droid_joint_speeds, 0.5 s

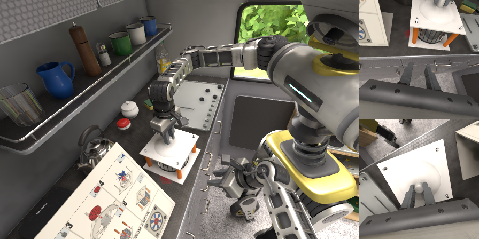R joints 74 43 -77 107 79 -95 -74, 425 -167 987, 0 0 -100, 69 72 0, 20. L joints 53 38 -97 138 10 -67 61, 306 -3 930, 48 -51 -71, -73 -68 0, 30. Torso joints 479. Base. Camera 441 306 1491, -10 -74 -66, -98 20 -8

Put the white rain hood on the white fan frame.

[-0.01, 0.01, 0.00, 0.02, 0.00, 0.00, 0.00, 1.00, 0.00, 0.00, 0.00, 0.00, 0.00, 0.00, 0.00, 0.72, 0.000, 0.000, 0.000, 0.000]
